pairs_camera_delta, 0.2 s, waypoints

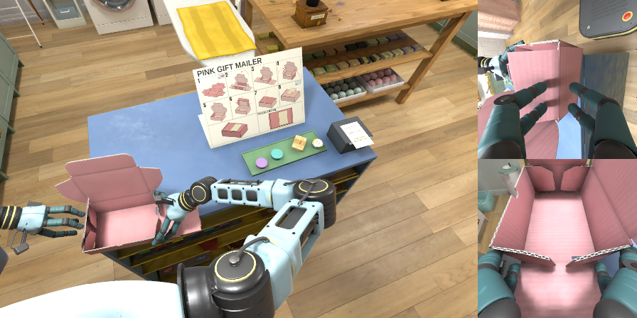R -260 194 829, -75 48 45, -20 -82 54, 112, tips 18 -81 122, 19 90 117, -19 67 129, -19 -67 129. L -479 190 757, 69 27 67, -69 52 51, 32, tips 19 25 131, 19 -23 131, -19 -24 131, -19 25 131. Base. Camera 1627, 2 -56 -83

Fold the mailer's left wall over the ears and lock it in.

R: position x=-1 y=+0 z=+0 rotation rx=-0.2 ry=+0.0 rz=+0.2 thumb thumb_x=+1 thumb_y=+1 thumb_z=+0 index index_x=+0 index_y=-1 index_z=+0 middle middle_x=+0 middle_y=-8 middle_z=+3 ring ring_x=-1 ring_y=+8 ring_z=+3 | L: position x=+17 y=-1 z=+7 rotation rx=-2.6 ry=-11.0 rz=+6.8 grip=+2 thumb thumb_x=+0 thumb_y=+0 thumb_z=+0 index index_x=+0 index_y=-2 index_z=+0 middle middle_x=+0 middle_y=-1 middle_z=+1 ring ring_x=+0 ring_y=+0 ring_z=+0
